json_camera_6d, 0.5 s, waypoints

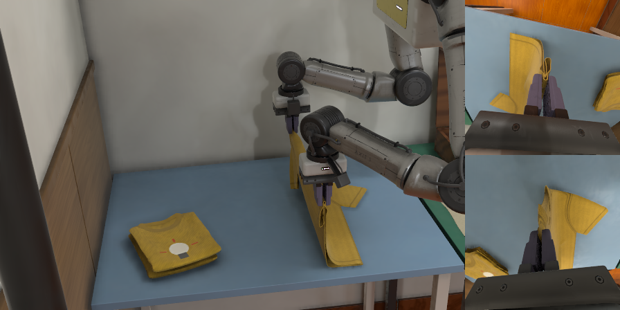R 165 -77 1718, 7 89 45, 99 -10 5, 4. L 200 94 1377, 6 89 45, -99 9 -5, 7. Base. Camera 907, -7 -89 -45
{"right": {"position": [0.165, -0.077, 1.718], "rotation": [-0.092, -0.445, 0.891, 0.993, -0.103, 0.051], "gripper": 0.004}, "left": {"position": [0.200, 0.094, 1.377], "rotation": [0.088, 0.447, -0.890, -0.994, 0.094, -0.051], "gripper": 0.007}, "base": [0.000, 0.000, 0.000]}

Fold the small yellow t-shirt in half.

{"right": {"position": [0.158, -0.068, 1.722], "rotation": [-0.092, -0.444, 0.891, 0.991, -0.130, 0.037], "gripper": 0.001}, "left": {"position": [0.193, 0.103, 1.381], "rotation": [0.088, 0.446, -0.891, -0.992, 0.122, -0.037], "gripper": 0.008}, "base": [0.000, 0.000, 0.000]}
